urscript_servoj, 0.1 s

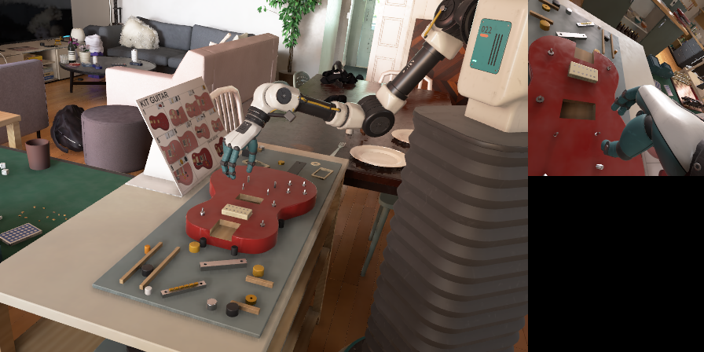R joints 18 19 87 35 -72 -27, 528 -303 109, 0 0 -100, 90 44 0, 53, tips 15 13 124, 24 81 125, 6 80 125, -10 41 66, -21 39 59. Torso joints 444. Base. Camera 892 804 604, -34 -85 -40, -94 33 9
servoj([0.3178, 0.3251, 1.5251, 0.6122, -1.2618, -0.4775])
rq_move(115)
set_thumb([0.015, 0.013, 0.124])
set_index([0.024, 0.081, 0.125])
set_middle([0.006, 0.080, 0.125])
set_ring([-0.010, 0.041, 0.066])
set_little([-0.021, 0.039, 0.059])
set_torso([0.444])
set_base([0.000, 0.000, 0.0000])

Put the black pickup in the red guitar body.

servoj([0.2421, 0.4346, 1.5639, 0.6185, -1.1811, -0.2999])
rq_move(114)
set_thumb([0.015, 0.012, 0.124])
set_base([0.000, 0.000, 0.0005])
